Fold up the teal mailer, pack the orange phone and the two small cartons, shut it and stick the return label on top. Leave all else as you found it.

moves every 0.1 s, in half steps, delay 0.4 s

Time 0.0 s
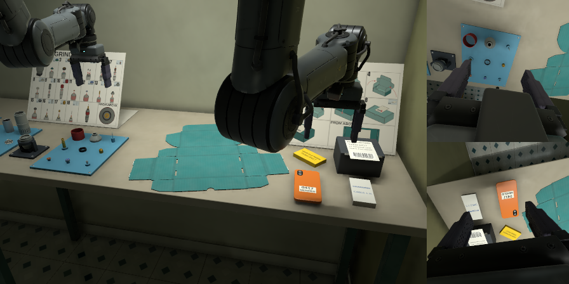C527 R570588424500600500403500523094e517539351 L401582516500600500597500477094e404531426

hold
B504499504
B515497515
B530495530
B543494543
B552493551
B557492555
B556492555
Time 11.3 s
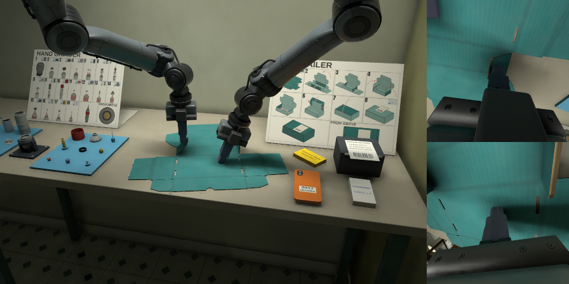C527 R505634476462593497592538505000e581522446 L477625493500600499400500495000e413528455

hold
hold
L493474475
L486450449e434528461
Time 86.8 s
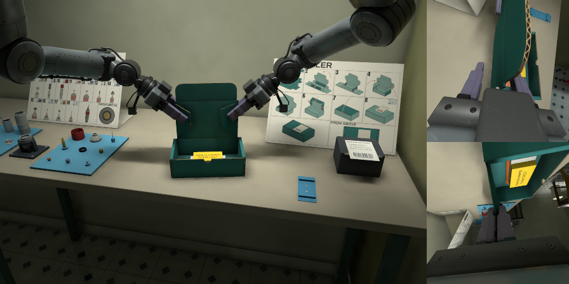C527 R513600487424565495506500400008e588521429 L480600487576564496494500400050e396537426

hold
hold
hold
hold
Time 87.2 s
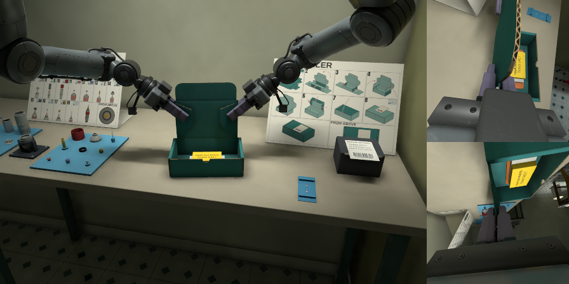C527 R513600487424565496506500400008e588521429 L480600487576564496494500400010e396537426

R500500500500500500540
R500500500500500500540
R500500500500500500540
R500500500500500500540
R500500500500500500540
R500500500500500500540
R500500500500500500540
R500500500500500500540
R500500500500500500531
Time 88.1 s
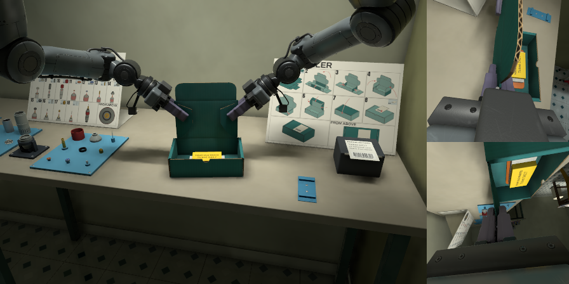C527 R513600487424565496506500400008e588521428 L480600487576564495494500400009e396537426

hold
hold
hold
hold
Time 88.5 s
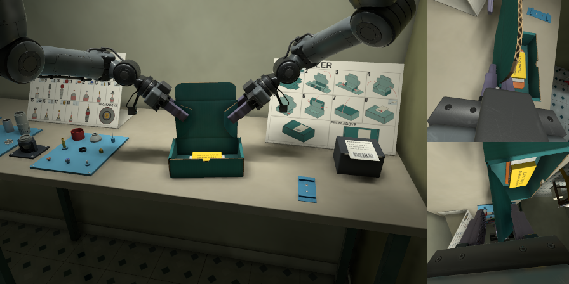C527 R513600487424565496506500400048e588521428 L480600487576564496494500400009e396537426

hold
R507500492499502502500
R524500477499504502500
R551500475500506500500
R578500493500508500500
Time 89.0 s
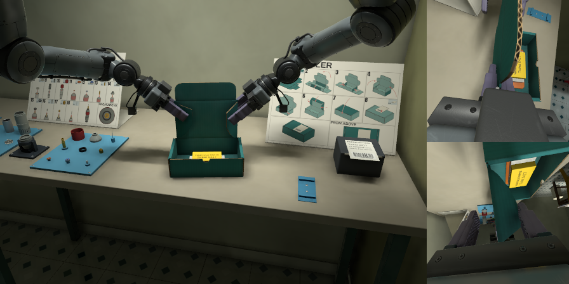C527 R513600487424565496506500400070e588521428 L480600487576564496494500400009e396537426

R568478508500506494481
R525438508502502486500
R488414504500500478500
R472408506499500476500e520476499
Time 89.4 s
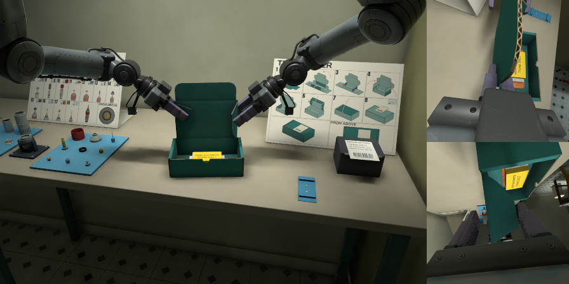C527 R519600483423564498503500400070e591518424 L480600487576564496494500400009e396537426

R459416511500500478500
R441432513501500477467
R423456510499500476500e482512572
R409480507498500478500e473514595
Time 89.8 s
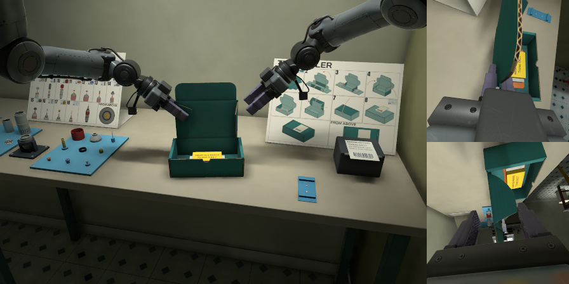C527 R526589485430572500500500400070e599511421 L480600487576564496494500400009e396537426

R407496501498500478500e456518603
R402500497500498478500e438520611
R426500492500498483500e449508589
R467500474499500491500e487490542
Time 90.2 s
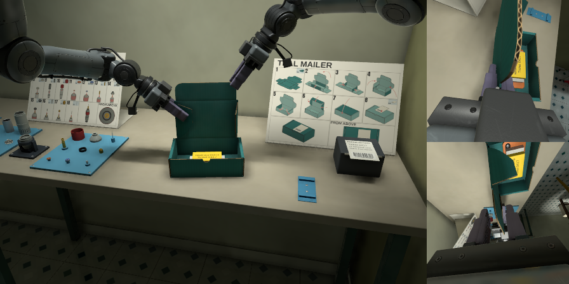C527 R513574487445583500500500400030e598511430 L480600487576564496494500400009e396537426

R495504459e517480507
R503508454500500500500e522486489
R502516453e517498479
R500526451e512504470
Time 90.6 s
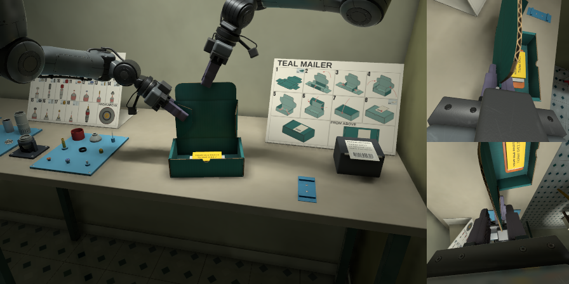C527 R494573487458591500500500400030e587514452 L480600487576564496494500400009e396537426

R500534457 L499500504498498499500
R501540466
R501540477
R502540486
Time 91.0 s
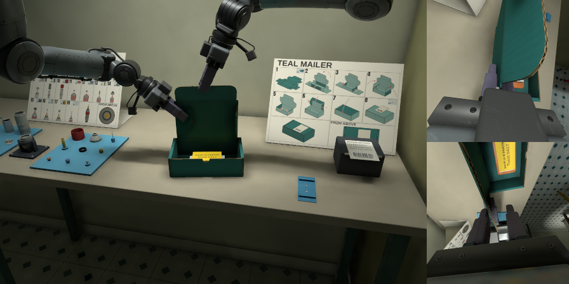C527 R493574478460591501500501400031e591511452 L480600487576564496494501400009e396537426

R501536492
R500530494
R500522496
R500514496
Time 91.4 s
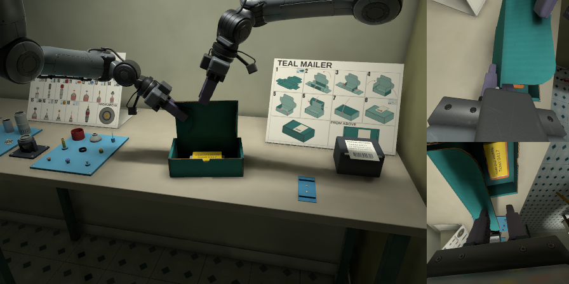C527 R493583471459591501500501400031e592513445 L480600487576564496494501400009e396537426

hold
hold
hold
L499500502498498499540
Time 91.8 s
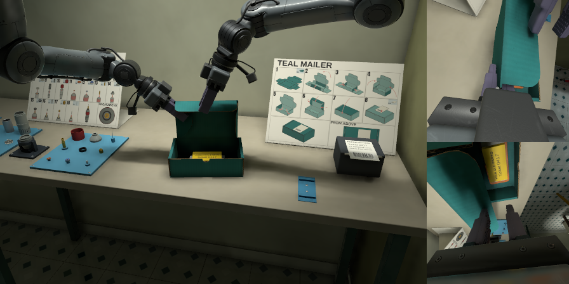C527 R493587471459591501500501400031e592514443 L480600487576564496494501400009e396537426

L499500502498498499540
L499500502498498499540
L499500502498498499540
L499500502498498499540
L499498502500498500540
L500498500500500500534
hold
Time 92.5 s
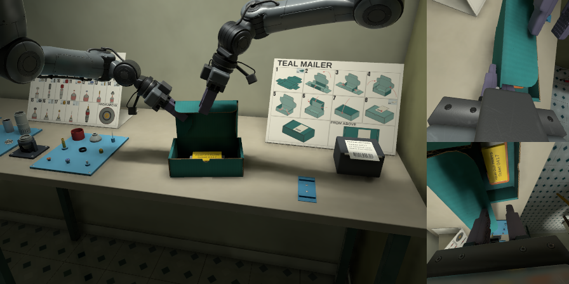C527 R493588471459591501500501400030e592514443 L480600487576564496494500400014e396537426

hold
hold
L493500491500498500500
L477500478500496500500
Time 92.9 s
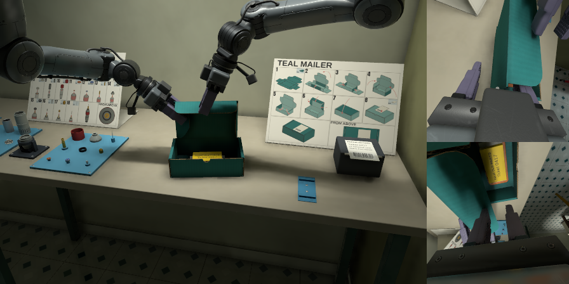C527 R493588470460591500500500400029e592514443 L480600487576564496494500400067e396537426

L450500475500492500500
L423500493500492500500
L429494527499494502500
L465482566497498507500
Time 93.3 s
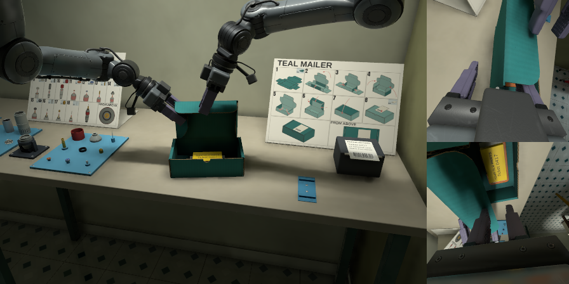C527 R493588470459591500500500400030e591514443 L478600485577564497496500400070e394537423

L504476588494500510500
L526480592494500510500
L545488570494500510500
L571490537495502513500
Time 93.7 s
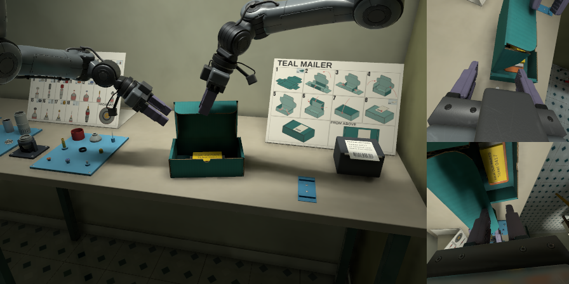C527 R493588470460591500500500400030e592514443 L465599488576565500500500400070e387536420

L590490512495502513500e565498537
L595490499496500511500
L593494483494500510500
L586500468494500510500
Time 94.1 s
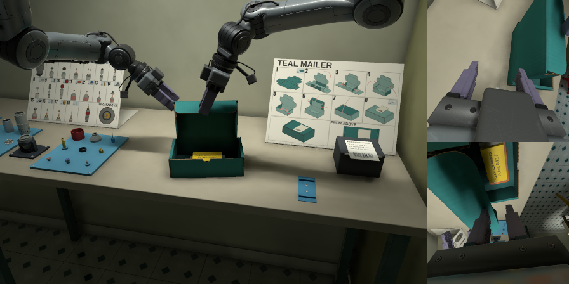C527 R493588471460591500500500400030e591514443 L472595505570571496500495400070e393533440

R501504498502500501500 L565502461497500507500
R501510492506500500500 L529502464
R500516483509500499500 L503500471502500501500
R501522477513500501500 L499502471
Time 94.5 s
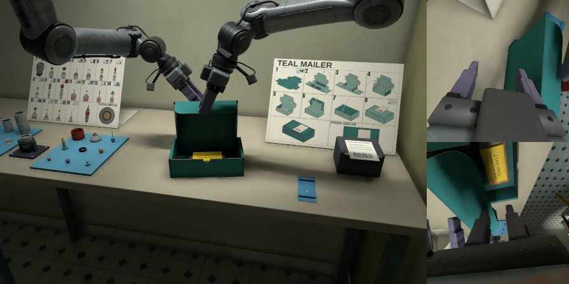C527 R493588470459591500500500400030e591514443 L495593502563577492500490401070e410533446

R500524474514500502500 L499506470502500501500
R500528472517500500500 L500508468502500501500
R500530474517500500500 L499510470503500499500
R500532474517500500500 L500512468503500499500
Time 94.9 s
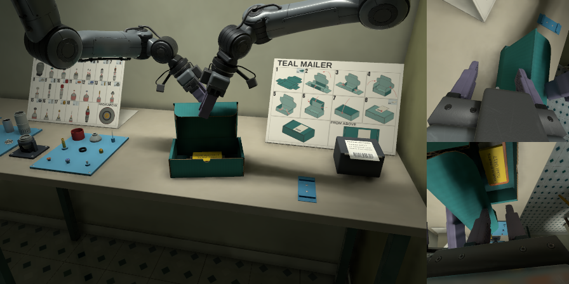C527 R493590468459591505500505400029e593514440 L499593496562578493500491400069e411534443

R500524483515500500500 L500510474
R500512494 L499506487
L499502497500502500500
hold
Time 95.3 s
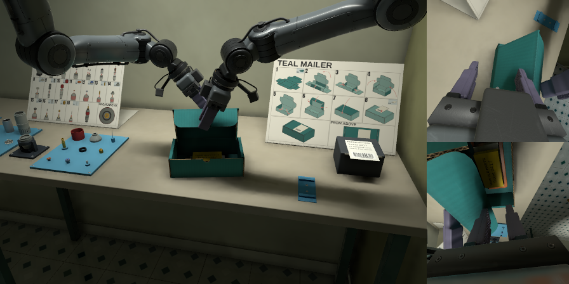C527 R493597461459590517500519402030e596513429 L499595489562578495501493400069e408537435

hold
R500516494506502500500 L499508487502500501500
R500530485515502500500 L499514476506500500500
R500538478517500500500 L499520470506500500500
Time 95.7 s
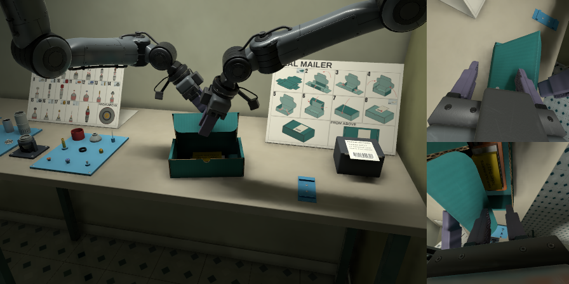C527 R493598459459589520501522402029e596514427 L499596488562578495500493400069e408537434

R500536485517500500500 L498520473506500500500
R501536492518500499500 L498520478506500500500
R501538492518500499500 L499524476506500500500
R500534494517500500500 L497524480506502500500
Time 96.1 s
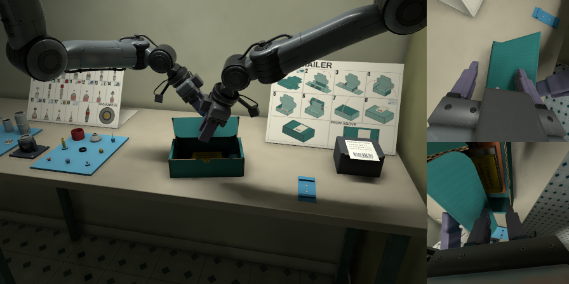C527 R493602457459588526500528404030e595515423 L499598484562579497500496400069e406538431

R500530496514500502500 L499524482506502500500
R501528498511502500500 L498524484
R501524498507502499500 L497524486504500501500
R500520496504500500500 L497524486506500502500
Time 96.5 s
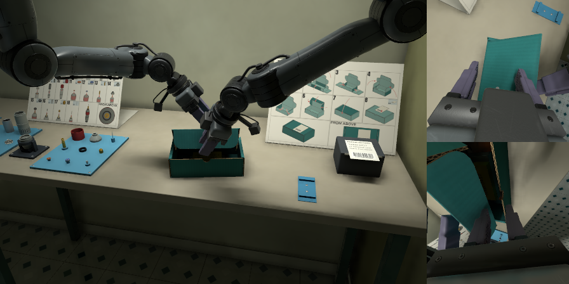C527 R493610454459584537501540408029e592518418 L499602479562579501501501400069e404539425

R501514492 L496526488506502502500
R502500484 L497526490504502500500
R506488474 L497528490504500500500
R518476460 L497530492504500501500
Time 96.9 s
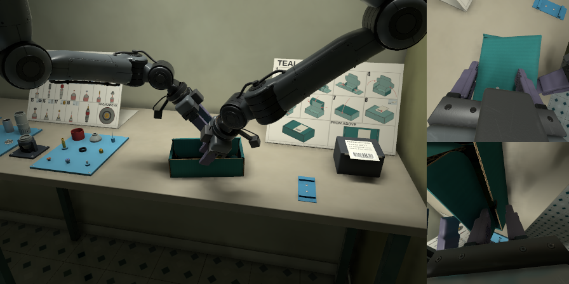C527 R493617452460581542501546411029e588521414 L499606477562578504501505400069e402539421

R534470447500502500506 L498528495
R549478464505504498500 L499522497
R555492487510506496500 L498516499
R555498496513508494500 L498512499
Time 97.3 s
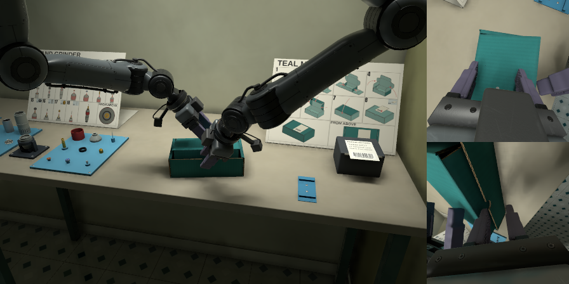C527 R495616448459581543501547412030e588521412 L499611475562578507500508400069e401539419

R557498497513510494500 L498512499
R557498497513510494500e512486492 L498508499
R557498497513508494500 L500506500
R559498498513508494500 L500506500
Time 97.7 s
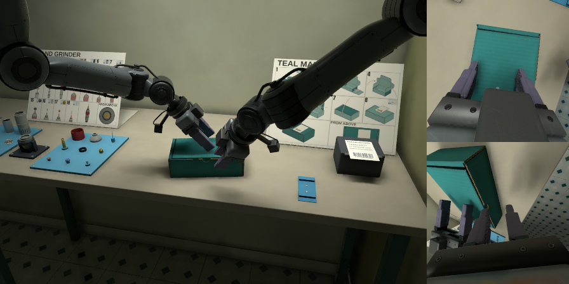C527 R505612441463579548499552414036e594515408 L499615474562578507500509400070e402539419

R558498495513510494500 L497506501499500502460
R557496497513510494500 L490496504499500502460
R557498497513508494500 L480484507500500504460e491500494
R557498497513508494500 L477474510500500506500
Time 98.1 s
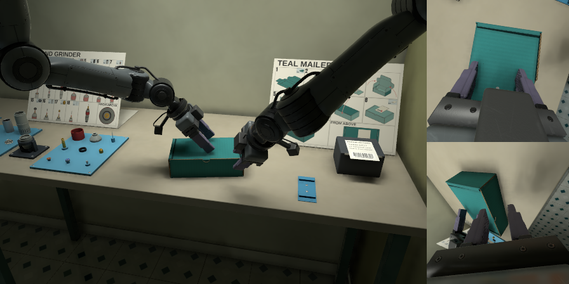C527 R518612441470576558496560420036e596512405 L499616474562578507500508400070e402539420

R560496496513510494500 L479472509498500506500
R559496498513510494500 L470480510497500507460
R557498497513508494500 L461490512496500509460
R555498496513508494500 L458494513494500509467
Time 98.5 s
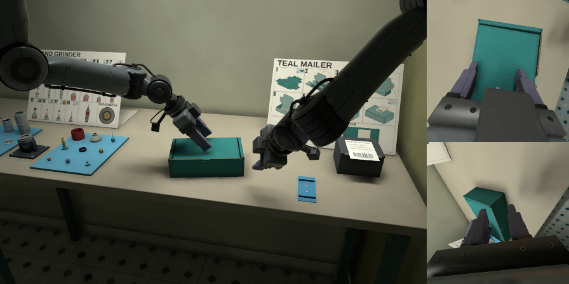C527 R531611440477570567493568427036e598509402 L496614475560580506500508400069e401539419

R558496495513510494500 L460494514494500509500
R557496497514510493500 L458494513496498511500
R558496495511510494500 L456494513496500511500
R557496497511508494500 L456494513494500509500
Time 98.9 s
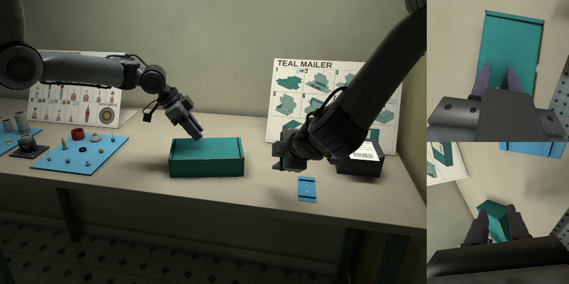C527 R544610439484564575491575434036e598507399 L489611477555583504500505400029e398539420

R557496497513508494500e489500474 L460494514494500509500
R558496495513510494500e483498461 L477496508
R559496493513510494500e480496458 L493500501499500502500
R559496493513508494500e479500461
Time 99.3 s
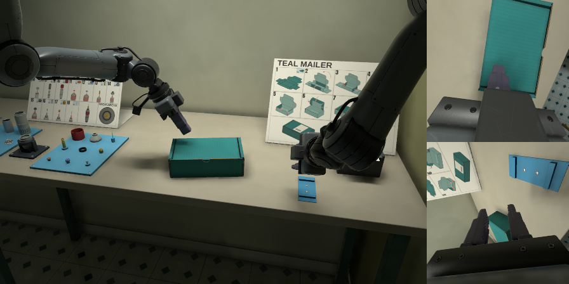C527 R557610438493558581490581442036e597507396 L479609480548587501500502400000e395538423

R558496495513508494500e477502465
R559496498513510494500e474506468
R558496495513510494500e471508469
R556496494511510494500e468510468
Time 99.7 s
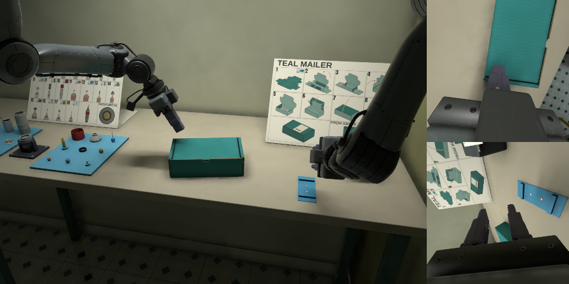C527 R570609437501549587490587451036e594506389 L475608482546589500500500400000e394537425

R558496495511510494500e463512468
R558496495513508494500e460518475
R558496495513508494500e457524483
R558496495513510494500e457526489
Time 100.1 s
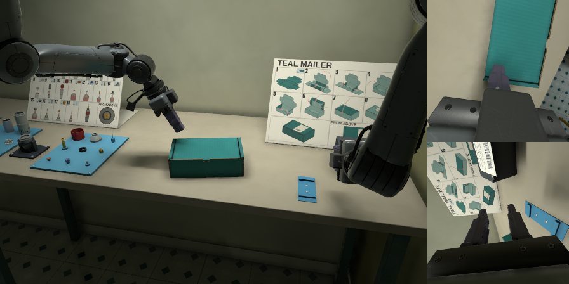C527 R583608436509540591491592461036e588507381 L475609482546589500500500400000e394537425

R553496496511510494500e457528494
R532498496
R512500498503502499500
hold
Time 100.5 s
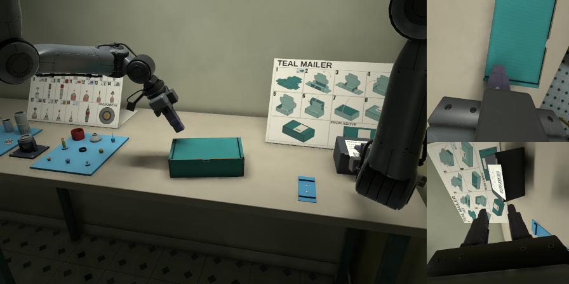C527 R596607435516530594493595470036e580511376 L475608482546589500500500400000e394537425

hold
hold
hold
R504522517
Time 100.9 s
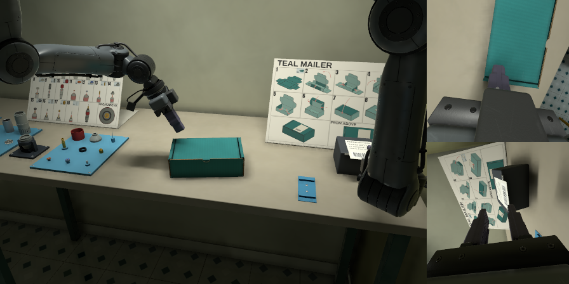C527 R602607434520526595495597475036e574515376 L476608482546589500500500400000e394537425

R508544533
R506542543
R509528542
R511514541
R511506543
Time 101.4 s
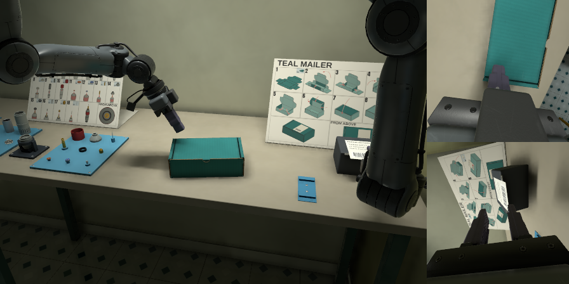C527 R603608435520526594495597475036e572517377 L476609482546589500500500400000e394537425

R508502533
R503500520
R501500509
hold
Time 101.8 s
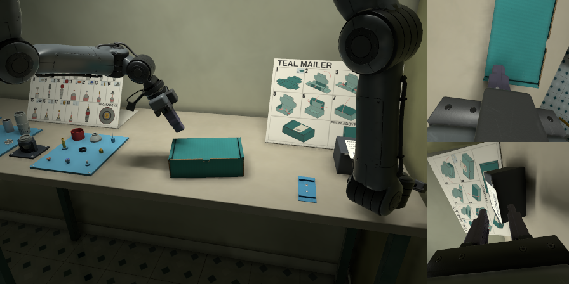C527 R605615445520525595494597475036e568524386 L475608482546589500500500400000e394537425

hold
R501500498500500500464
hold
R500500500
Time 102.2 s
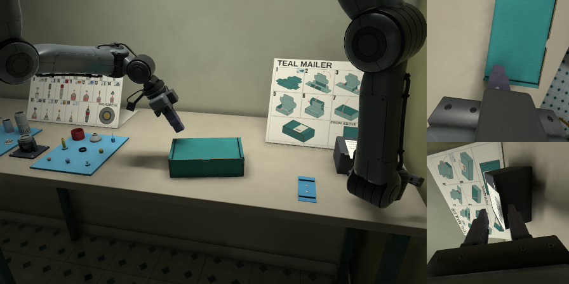C527 R606615450520526595494597475036e571524387 L475608482546589500500500400000e394537425

hold
hold
hold
hold
hold
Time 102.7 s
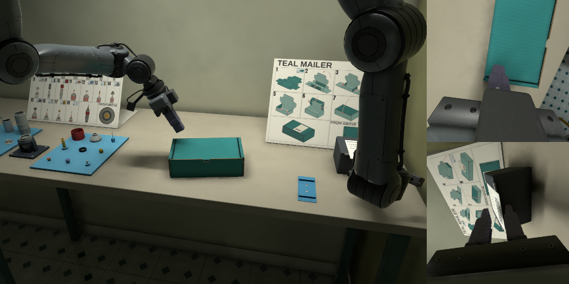C527 R606615450520526595494597475019e571524387 L475608482546589500500500400000e394537425

hold
hold
R500492500
R500478500
R500458496
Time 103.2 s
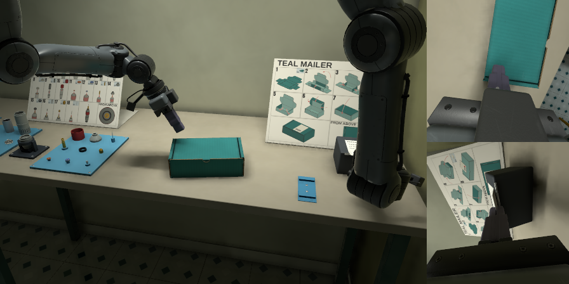C527 R606615450520525595494597476000e571524387 L475609482546589500500500400000e394537425

R495446491
R479450494500498500500
R462462504
R452468507500496500500
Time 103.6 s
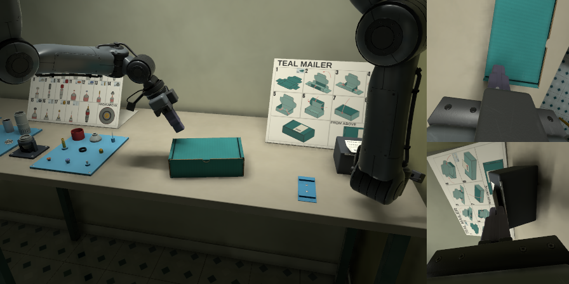C527 R606610450520526595494597475000e577518383 L475608482546589500500500400000e394537425

R449468508
R429468510503494499500
R408470515504492500500
R414484511
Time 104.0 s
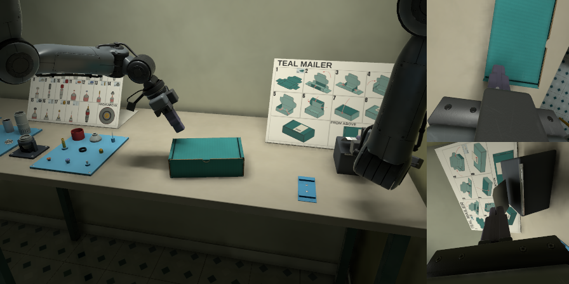C527 R600601450519526595494597475000e584510379 L475608482546589500500500400000e394537425

R434498508502496501500
R442504509
R444504510500496500500
R444504510500496500500e489518506
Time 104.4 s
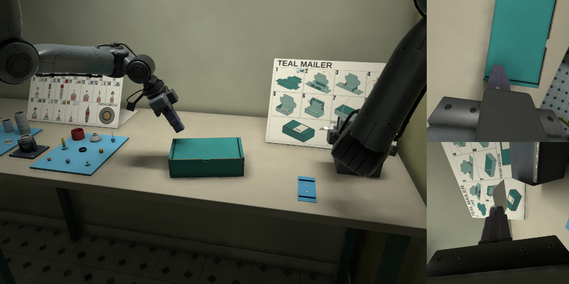C527 R581595452516525596496597475000e587506377 L475608482546589500500500400000e394537425

R445506508502496501500
R445506508502496501500
R443506507501496498500
R443506507501496498500
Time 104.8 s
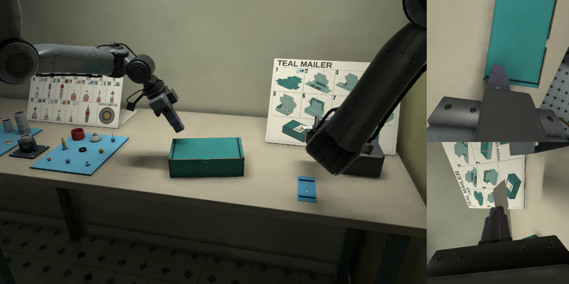C527 R570595454513525596496597476000e584508377 L475608482546589500500500400000e394537425

R445506508500496500500
R445506508502496501500
R445506508
R443506507500496500500
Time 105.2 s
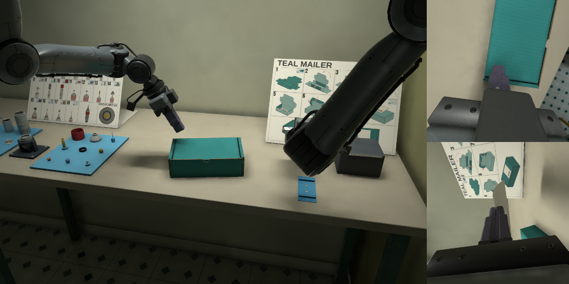C527 R558597456511524597498597476000e580512378 L475608482546589500500500400000e394537425

R443506507
R445506508500496500500
R444506510
R445504508502496501500
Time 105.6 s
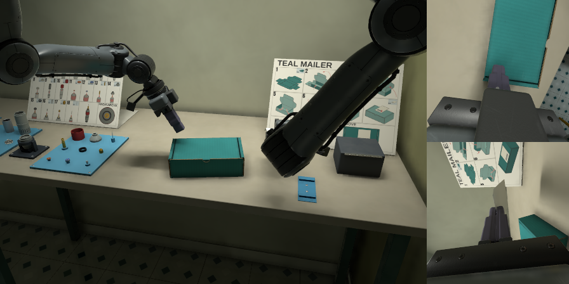C527 R546598458509523597498597477000e574517378 L475608482546589500500500400000e394537425

R445506508
R445506508500496500500
R443506507500496500500
R445506508
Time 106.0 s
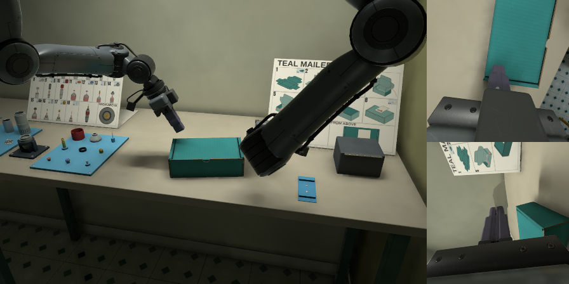C527 R533599460506523597498597477000e568521378 L475608482546589500500500400000e394537425

R445506508500496500500
R443506507
R445506508500496500500
R443504507502496501500
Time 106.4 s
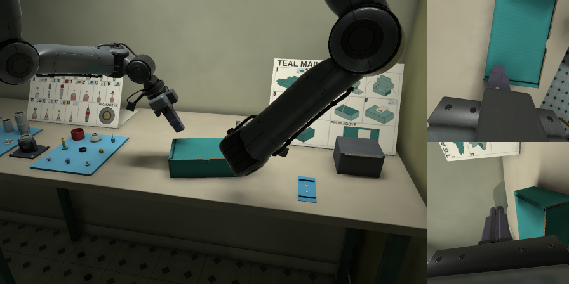C527 R521601462503522598499598478000e561524380 L475608482546589500500500400000e394537425

R445506508
R445506508500498500500
R448504507500496500500
R468504504
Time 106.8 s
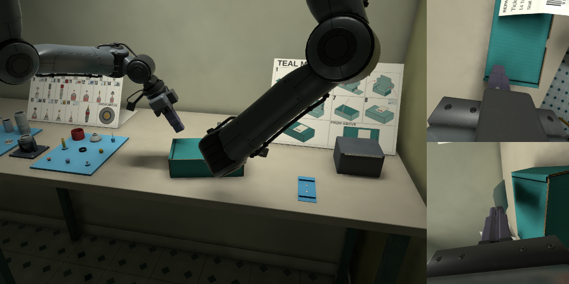C527 R508602464501522598500598478000e553528381 L475608482546589500500500400000e394537425

hold
hold
hold
hold
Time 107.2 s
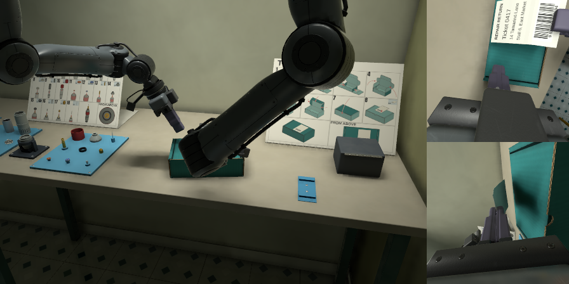C527 R497603465499521598500598479000e544530383 L475608482546589500500500400000e394537425

hold
R501514498 L515502500500498500500
R501530496 L532506500
R500538494 L549512500
R499536491 L561514503
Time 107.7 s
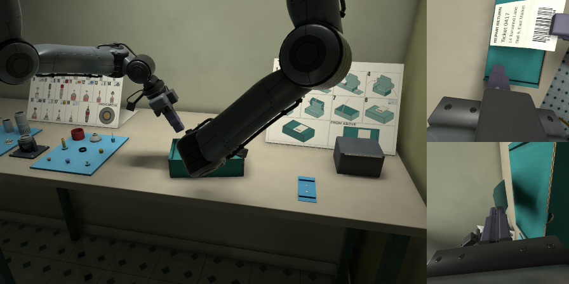C527 R496603465499521598500598479000e543531383 L475608482546589500500500400000e394537425

R500532489 L572518503
R500526489 L573522501
R500516494 L549526500
R500508500 L523526501
